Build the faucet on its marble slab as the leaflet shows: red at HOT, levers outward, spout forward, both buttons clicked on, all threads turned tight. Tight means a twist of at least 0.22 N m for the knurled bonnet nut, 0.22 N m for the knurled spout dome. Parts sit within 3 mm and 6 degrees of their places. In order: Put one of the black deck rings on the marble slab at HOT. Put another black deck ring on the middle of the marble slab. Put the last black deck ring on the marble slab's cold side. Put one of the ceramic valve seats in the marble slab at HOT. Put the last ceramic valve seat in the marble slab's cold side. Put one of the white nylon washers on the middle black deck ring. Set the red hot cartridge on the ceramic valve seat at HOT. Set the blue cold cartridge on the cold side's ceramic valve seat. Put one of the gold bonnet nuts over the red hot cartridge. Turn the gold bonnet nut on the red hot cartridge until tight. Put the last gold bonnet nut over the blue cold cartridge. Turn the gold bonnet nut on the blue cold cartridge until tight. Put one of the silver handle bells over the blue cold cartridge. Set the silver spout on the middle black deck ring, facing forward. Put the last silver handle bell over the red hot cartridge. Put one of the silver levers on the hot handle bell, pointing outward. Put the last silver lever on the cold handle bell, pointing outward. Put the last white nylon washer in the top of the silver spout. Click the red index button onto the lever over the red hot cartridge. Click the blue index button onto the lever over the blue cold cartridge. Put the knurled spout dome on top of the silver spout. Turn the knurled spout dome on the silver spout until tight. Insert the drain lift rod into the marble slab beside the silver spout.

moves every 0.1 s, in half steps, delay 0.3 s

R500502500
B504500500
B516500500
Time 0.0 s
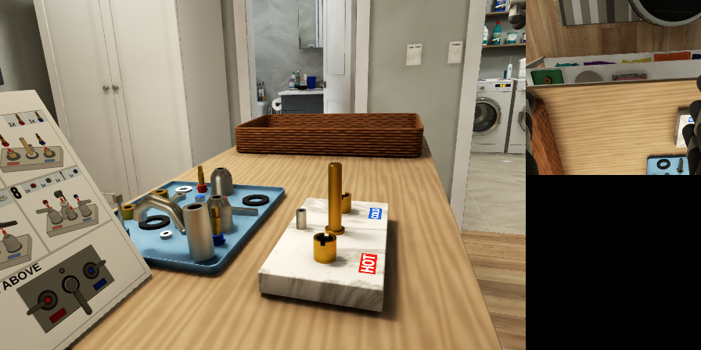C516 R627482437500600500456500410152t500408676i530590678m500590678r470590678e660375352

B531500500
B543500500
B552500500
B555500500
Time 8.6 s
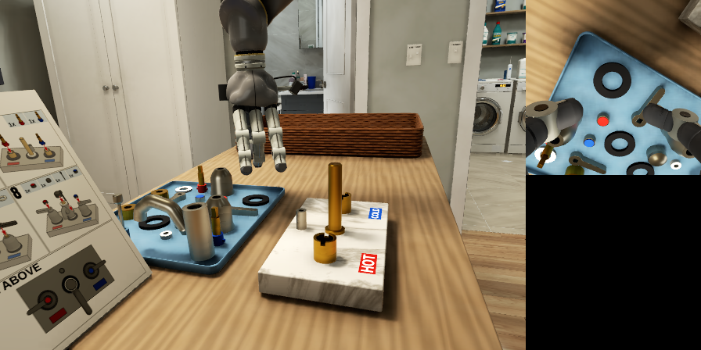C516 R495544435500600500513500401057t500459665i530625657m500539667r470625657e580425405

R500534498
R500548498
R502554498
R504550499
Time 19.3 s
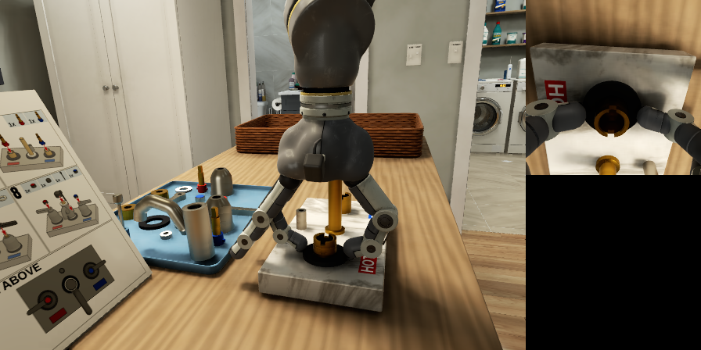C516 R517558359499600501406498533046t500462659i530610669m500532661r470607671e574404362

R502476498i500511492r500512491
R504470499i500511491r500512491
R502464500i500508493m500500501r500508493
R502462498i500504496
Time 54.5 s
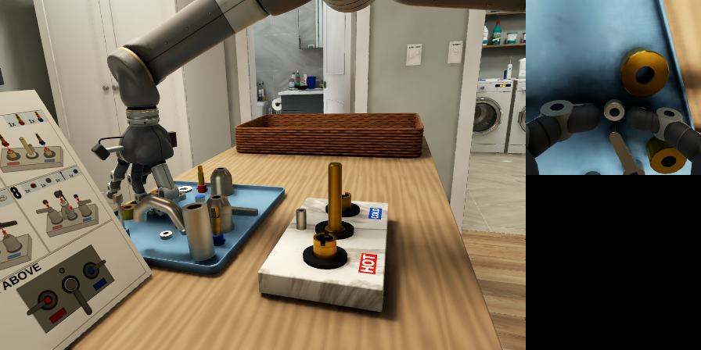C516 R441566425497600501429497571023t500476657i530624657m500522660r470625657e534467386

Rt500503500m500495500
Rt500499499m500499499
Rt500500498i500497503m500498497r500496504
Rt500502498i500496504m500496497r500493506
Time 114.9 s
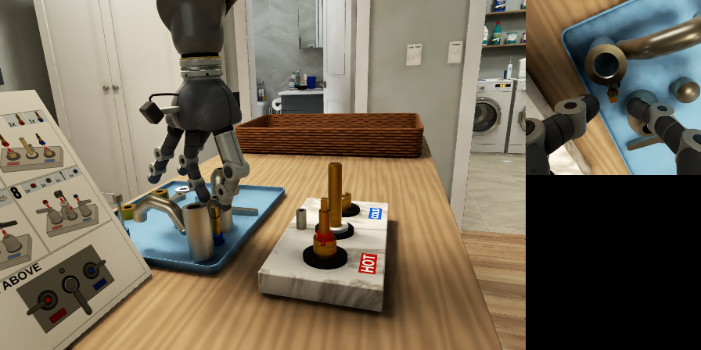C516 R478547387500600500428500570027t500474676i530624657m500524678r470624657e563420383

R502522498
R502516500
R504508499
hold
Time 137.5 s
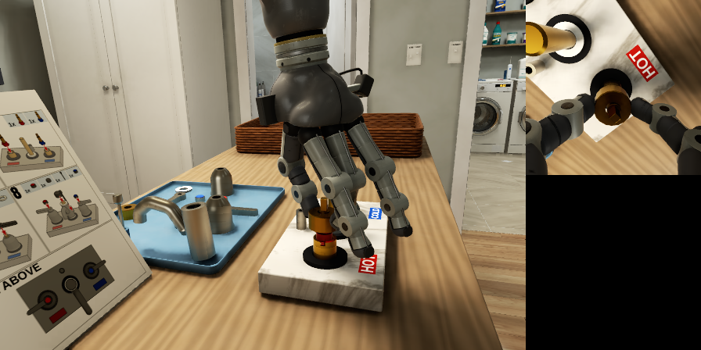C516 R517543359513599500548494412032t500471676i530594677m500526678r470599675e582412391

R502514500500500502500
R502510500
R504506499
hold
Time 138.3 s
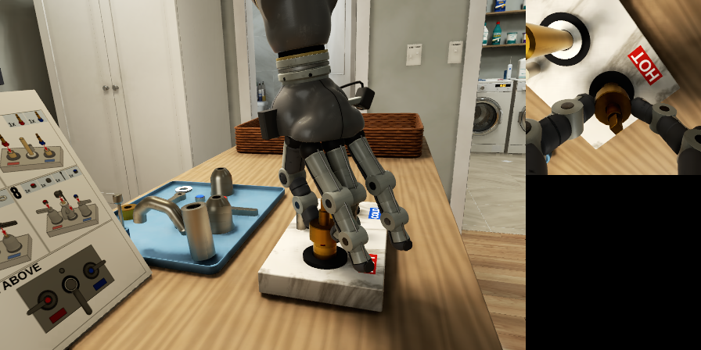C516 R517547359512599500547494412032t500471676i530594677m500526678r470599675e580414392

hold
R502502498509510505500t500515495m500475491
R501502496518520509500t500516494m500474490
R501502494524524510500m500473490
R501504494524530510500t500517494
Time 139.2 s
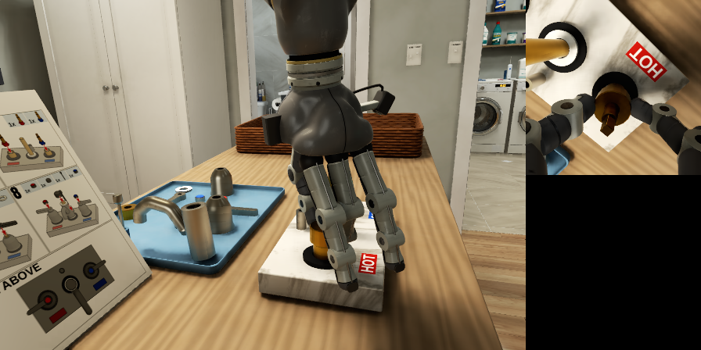C516 R518548358507599514530511405032t500470676i530594677m500525677r470599675e577409381

R500502500507598517500
R500500502507598515500
R500500502509598515500e476508492
R500502500509596515500
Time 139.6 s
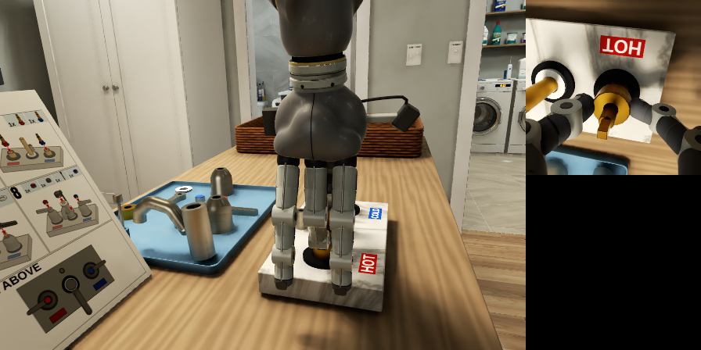C516 R517548358506599515452516414032t500469676i530594677m500525676r470599675e577406374

R502500502507596515500
R502500502507596515500
R502502500507596515500
R502500500507598517500
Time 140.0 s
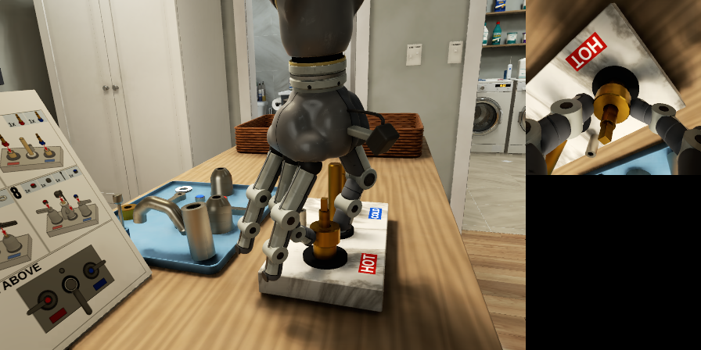C516 R517548358506599515408511462032t500469676i530594677m500525676r470599675e577405370

R502500500505596517500
R502502500505588515500e480510500
R500502502504554510500
R500502500503518504500
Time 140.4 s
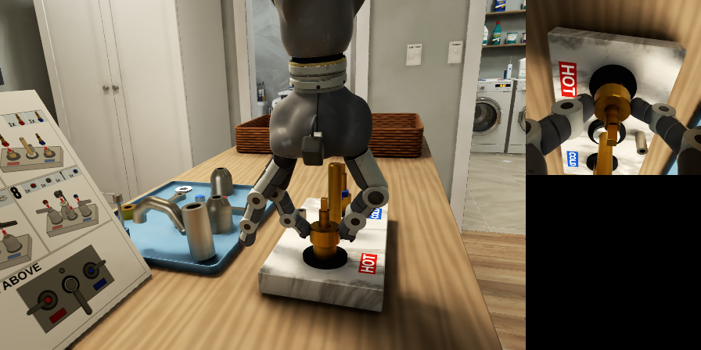C516 R517548358505599516411498545032t500471675i530594677m500526678r470599675e577402362

hold
hold
Rt500512496m500480493
Rt500504499m500493498
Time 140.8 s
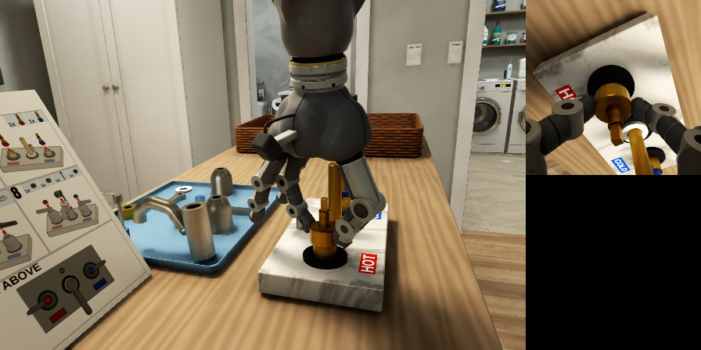C516 R517548358506599516431492572032t500471675i530594677m500526678r470599675e577402361

Rt500499500m500501500
Rt500498500m500502500
Rt500497500m500503500
Rt500497500m500504500
Rm500503500
hold
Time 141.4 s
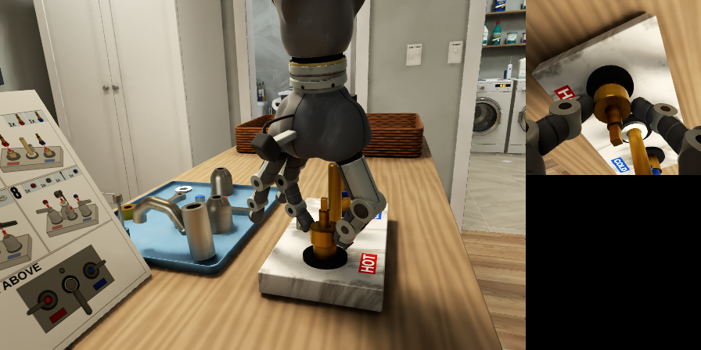C516 R517548358506598516431492572036t500469675i530594677m500528678r470599675e577402361

R504500499498494500500
R504500499497458492500i500514493m500501499r500512493
R502502500496420487500i500519489m500501500r500515491
R502504498495404485500t500500501i500522486m500501500r500514491
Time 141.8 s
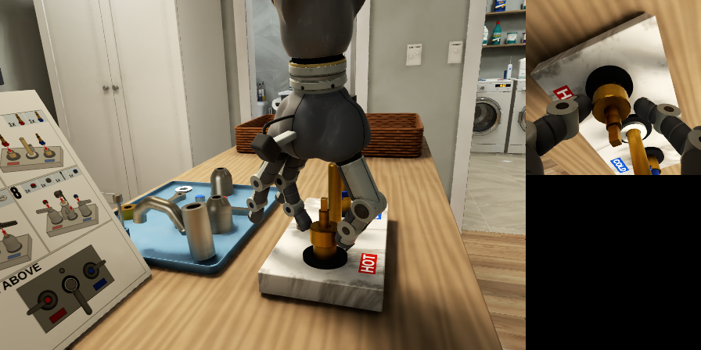C516 R517548358505598516431492571042t500466675i530594677m500531678r470599675e577402361

R502502498495402485500t500499501i500515489r500510492
R502500498495402483500i500511492r500508493e478524547
R502502498493402483500i500506495r500509492
R502502500493402483500i500504497r500507494
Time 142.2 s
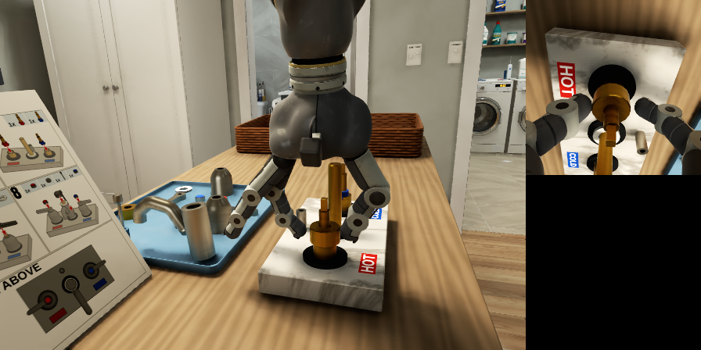C516 R517549358505599516402502519043t500466675i530615665m500532678r470614666e577403364

R504502497495402485500i500502498
R504502497495402485500r500502498
R504502497495402483500e479528544
R502502500495402483500
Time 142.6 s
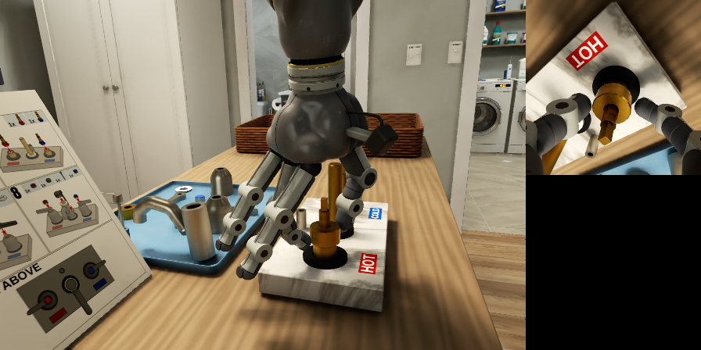C516 R517549358506599516417514445044t500465676i530624658m500532678r470623658e577405371

R502502500493402485500r500501500
R504502497493402485500
R504500499495402485500
R502500500495402485500e480530538
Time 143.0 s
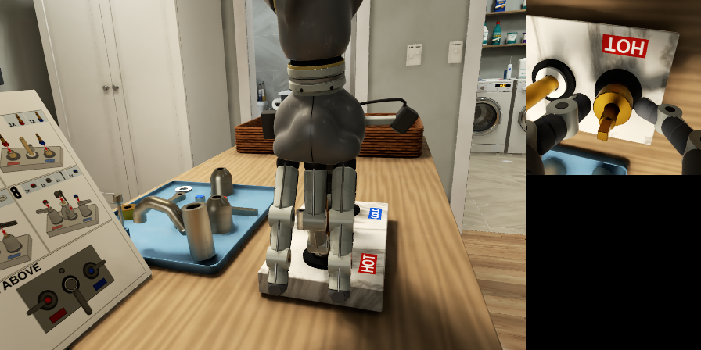C516 R517549358507598516481517403044t500465676i530624657m500532678r470624657e576408376

R502502500495402485500
R504502499495404485500
R504502497495410485500
R502502498496444490500
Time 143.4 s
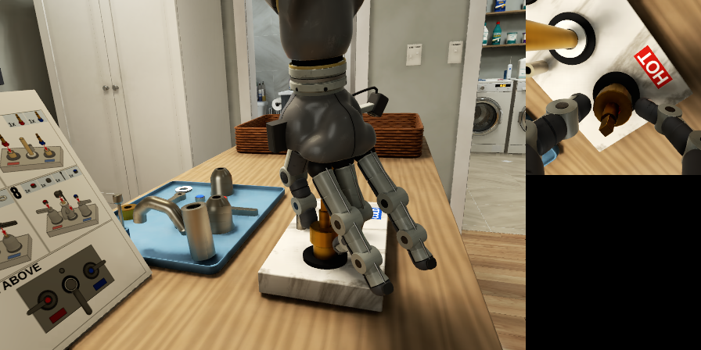C516 R517549358506598516556510418044t500465676i530624657m500532678r470625657e576410382

hold
R502500500500498500500
hold
hold
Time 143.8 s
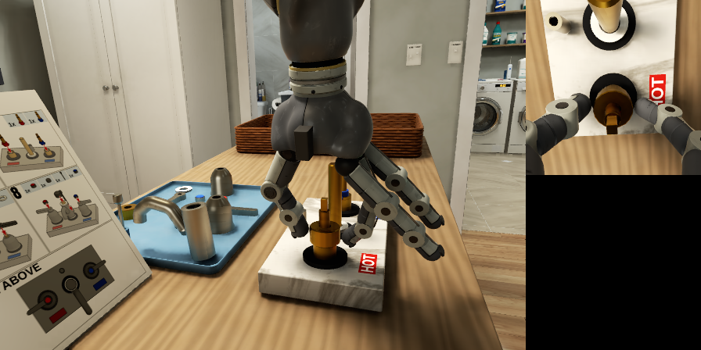C516 R517549358506598516591501458044t500465676i530624657m500532678r470625657e576412385

Rt500504500m500496500
Rt500505500m500495500
Rt500505500m500495500
Rt500505500m500495500
Rt500502500m500499500
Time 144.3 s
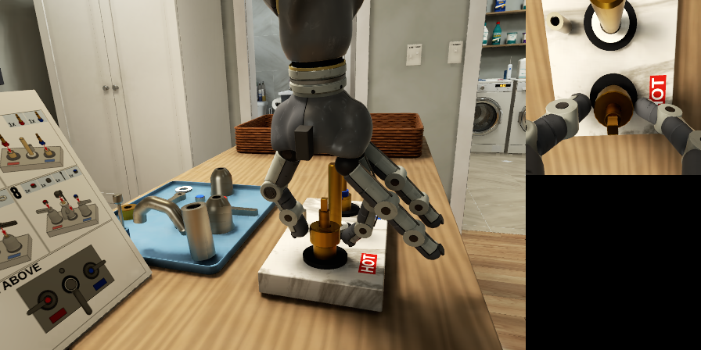C516 R517549358507598516591501458040t500467676i530624657m500530678r470625657e576412385

Rt500506498i500498502m500490497r500499501
Rt500512496i500493506m500481493r500495504
Rt500517494i500493506m500473489r500491507
R502500498500506502500i500492506m500474490r500492506
R502500498503538508500t500517494i500492506m500474490r500492506e483516509
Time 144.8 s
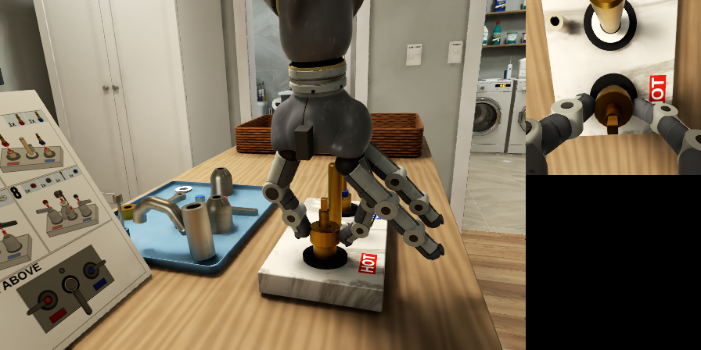C516 R517549358507598516591501458034t500470676i530624657m500528678r470624657e576412385

R502500498504574513500i500492506r500492505
R502500498505592515500i500492505r500492505
R502498498505596515500i500492505m500474491r500492505
R500498498507598517500i500492505r500492505
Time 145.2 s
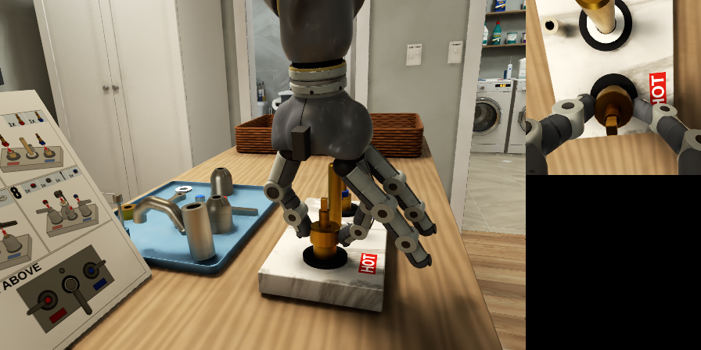C516 R517549358506598517585504447032t500471675i530615665m500526677r470615665e576412385

R500498498507598517500i500492505m500475492r500492505
R500498498507598517500i500493503r500491504e484504491
R500498500509598517500
R500500500509598517500i500497501m500476492r500495502
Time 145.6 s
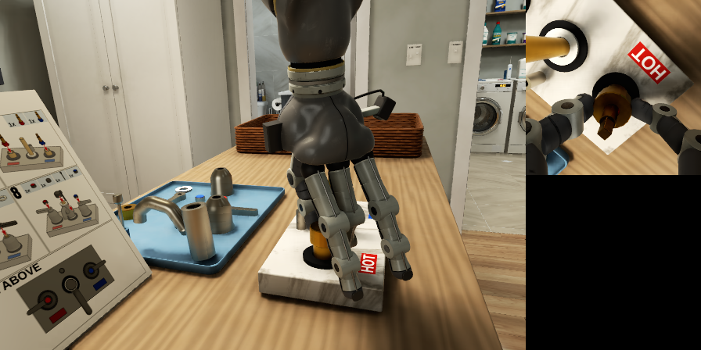C516 R518550358507599515525513404032t500470676i530605671m500526677r470605671e576410380

R500500500509598517500i500497501
R502500500507598517500e482506489
R502500500507598517500
R502500500507598515500
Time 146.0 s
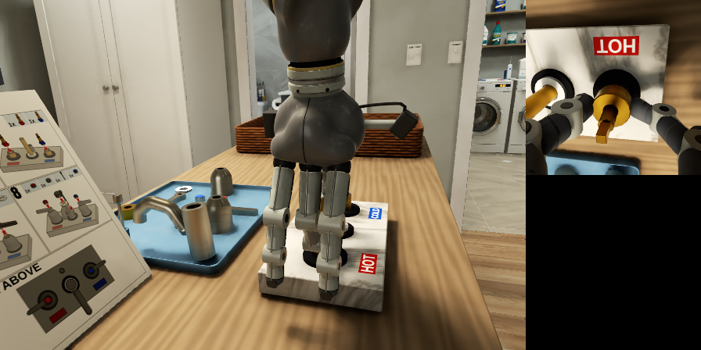C516 R517549358507599515450516415032t500470676i530598675m500525677r470596675e576407375

R502500500507598515500
R502500500507598515500e478508492
R502500500507598517500
R500500500507598517500
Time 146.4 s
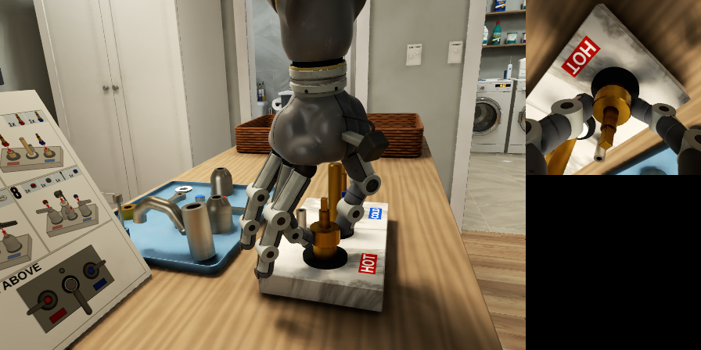C516 R517549358506599515404509475032t500470676i530595676m500525677r470595676e576405369

R500500500507594517500
R500500500504564511500
hold
Rm500473489
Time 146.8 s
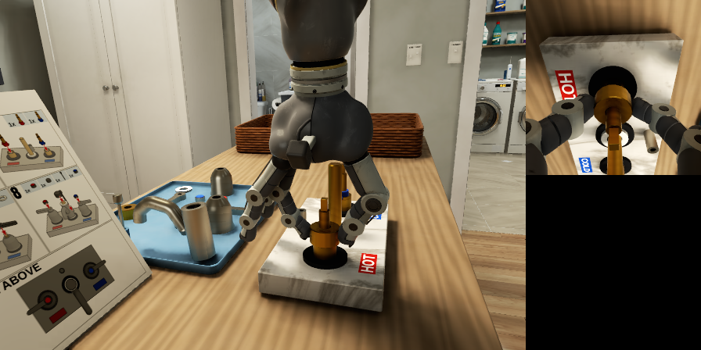C516 R517549358506599516413497550031t500471675i530595676m500526678r470595676e576403363

hold
Rt500514496m500477491
R500500500502500502500t500506498m500490497
Rt500499500m500501500
Rt500498500m500502500
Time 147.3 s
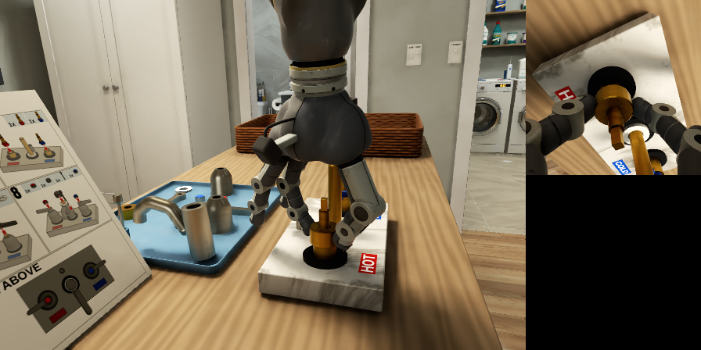C516 R517549358506599515431493572031t500472675i530595676m500526678r470595676e576403361

R500502500t500497500m500503500
Rt500497500m500504500
hold
Rt500498500
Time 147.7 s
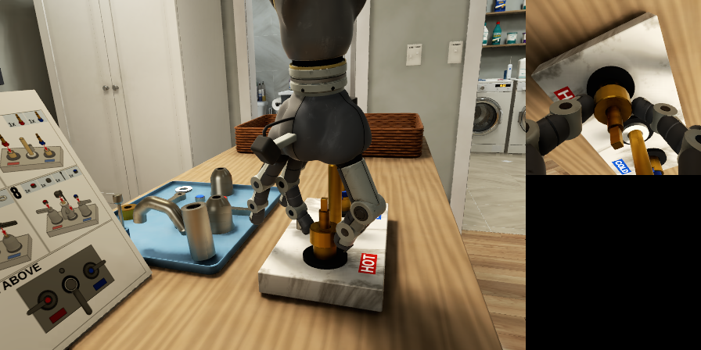C516 R517549358506599516432492573036t500469675i530595676m500528679r470595676e576402361

R504502499500496500500
R504502499497464494500t500499500i500504498m500502500r500504498e481518530
R502500498496426489500t500501500i500515492m500501499r500515492
R502500500495406485500t500500501i500517491r500517491
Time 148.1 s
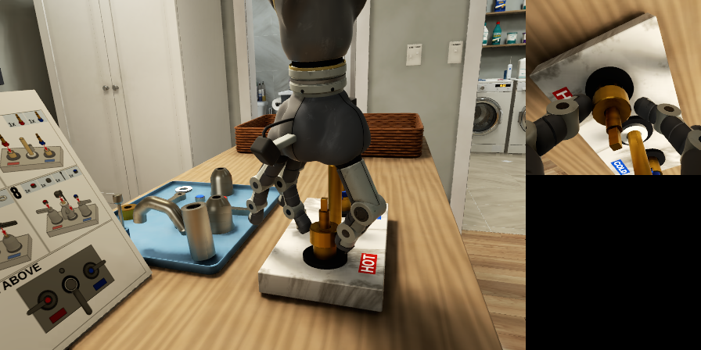C516 R517549358505599516431492572042t500466675i530595676m500532679r470595676e576403361

R504502497495402483500i500520488r500516490
R502502498495402483500i500513491r500514491e480524546
R502500498493402485500i500509492r500512491
R502500500493402485500i500505496
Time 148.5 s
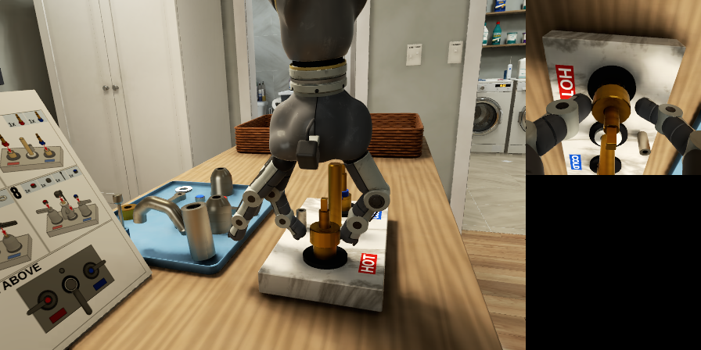C516 R517549358506599516401503513044t500466676i530613666m500533678r470611667e576404366

R504502497495402483500r500504496
R502502498495402483500i500506495r500503498
R502502500495402485500i500505496e479528544
R504500499495402485500
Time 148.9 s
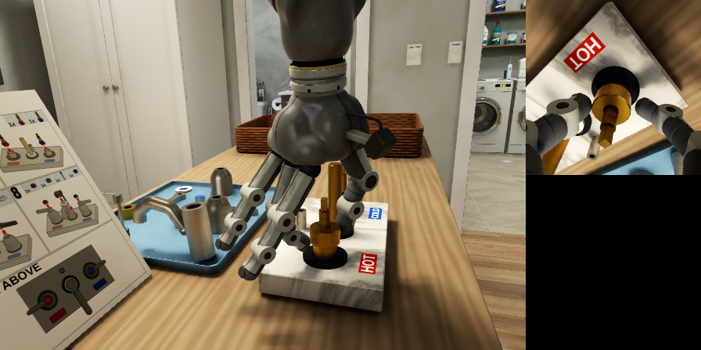C516 R517549358506599516421514440044t500466676i530620661m500533678r470623659e576406372

R504500497495404485500
R502500498495404483500
R502500500495402483500
R504502499493404485500e483530540
